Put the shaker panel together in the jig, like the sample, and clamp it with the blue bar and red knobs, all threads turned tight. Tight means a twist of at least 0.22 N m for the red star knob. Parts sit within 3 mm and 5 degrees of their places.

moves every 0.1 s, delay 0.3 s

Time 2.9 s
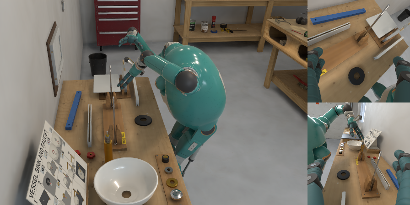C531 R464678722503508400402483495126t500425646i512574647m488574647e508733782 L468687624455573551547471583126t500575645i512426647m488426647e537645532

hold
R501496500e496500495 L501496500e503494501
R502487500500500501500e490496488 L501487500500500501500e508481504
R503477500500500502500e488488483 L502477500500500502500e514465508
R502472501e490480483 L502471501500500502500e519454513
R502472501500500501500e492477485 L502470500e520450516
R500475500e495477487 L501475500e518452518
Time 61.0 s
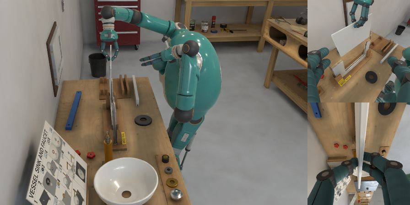C531 R444662628508593465598499520000t500493645i512510646m488509647e470629713 L500644591429544555561501579110t500564646i512437647m488437647e539691544

hold
hold
R501499500
R502500500499499500500
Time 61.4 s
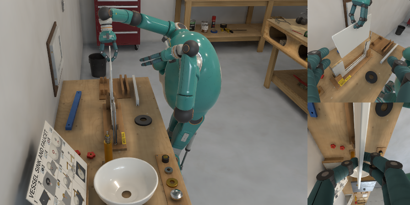C531 R444663628513593467597495523000t500493645i512510646m488509647e470630711 L500644591429544555561501579110t500564646i512437647m488437647e539691544

R502502501
R502504501499499499500
R502508500
R501511500
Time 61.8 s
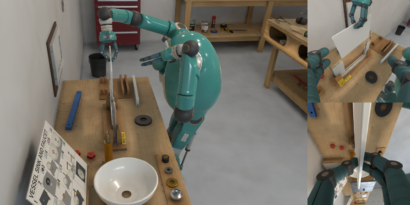C531 R445663628513593466597495524000t500493645i512510646m488509647e470631712 L500644591429544555561501579110t500564646i512437647m488437647e539691544

R501510498
R501505496
R501502494
R501501494499500500500
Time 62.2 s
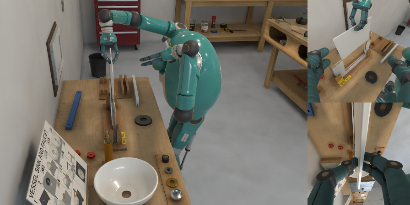C531 R445667628514593466597495524000t500493645i512510646m488509647e468633713 L500644591429544555561501579110t500564646i512437647m488437647e539691544

R500504498497500500500
R499506503496500500500
R499507507496500499500
R500506506496500499500
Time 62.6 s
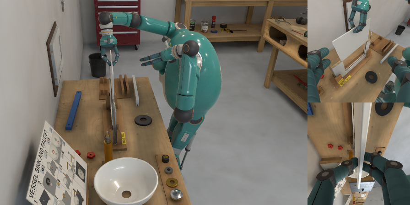C531 R446668625514593465597495525000t500493645i512510646m488509647e468634712 L500644591429544555561501579110t500564646i512437647m488437647e539691544

R500506504497500499500
R499504503498500500500
hold
hold
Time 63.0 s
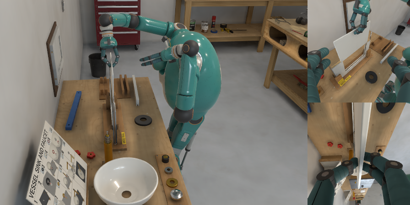C531 R445672628515590459597496525000t500493645i512510646m488509647e465637719 L500644591429544555561501579110t500564646i512437647m488437647e539691544

hold
R499503501499500499500
R498506502
R497512503499500498500
